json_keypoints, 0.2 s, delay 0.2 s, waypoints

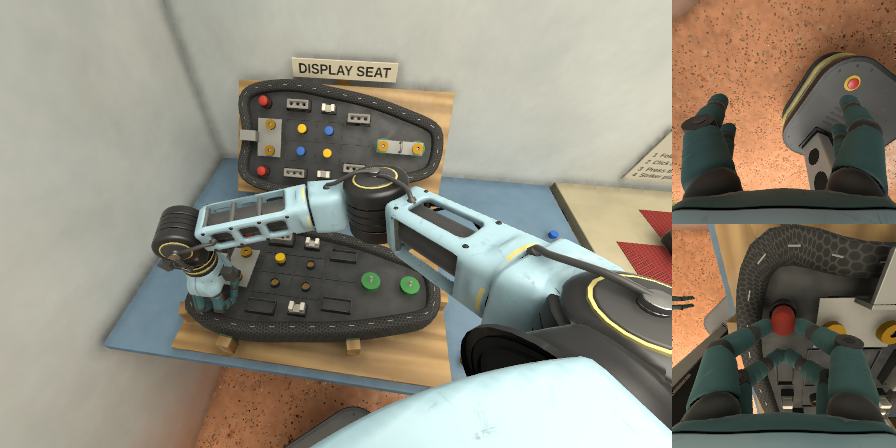R 463 51 898, 0 0 -100, 80 -60 0, 19, tips 18 -18 131, 19 17 130, -19 6 127, -19 -6 127. L 64 319 485, 0 0 -100, 48 -88 0, 112, tips 19 66 131, 19 -66 131, -19 -66 131, -19 66 131. Base. Head -29 50. Camera 120 -35 1452, 56 -31 -77, -48 -88 0
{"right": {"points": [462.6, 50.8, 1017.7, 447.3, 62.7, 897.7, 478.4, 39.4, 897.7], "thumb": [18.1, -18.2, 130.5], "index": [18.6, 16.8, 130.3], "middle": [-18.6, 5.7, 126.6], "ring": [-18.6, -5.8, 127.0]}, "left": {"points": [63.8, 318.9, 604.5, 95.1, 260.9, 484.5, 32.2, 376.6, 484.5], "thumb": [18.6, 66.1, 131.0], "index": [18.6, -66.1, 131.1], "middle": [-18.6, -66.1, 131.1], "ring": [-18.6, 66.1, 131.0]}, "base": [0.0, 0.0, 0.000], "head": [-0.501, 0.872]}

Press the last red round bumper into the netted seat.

{"right": {"points": [462.5, 50.4, 1014.1, 453.6, 57.2, 894.0, 472.1, 43.3, 894.1], "thumb": [19.1, -2.2, 123.5], "index": [18.6, -9.2, 117.3], "middle": [-18.6, -7.3, 119.6], "ring": [-18.6, 7.2, 119.0]}, "left": {"points": [63.8, 318.1, 605.0, 94.3, 259.8, 485.0, 33.0, 376.4, 485.0]}, "base": [0.4, 0.2, 0.000], "head": [-0.497, 0.872]}
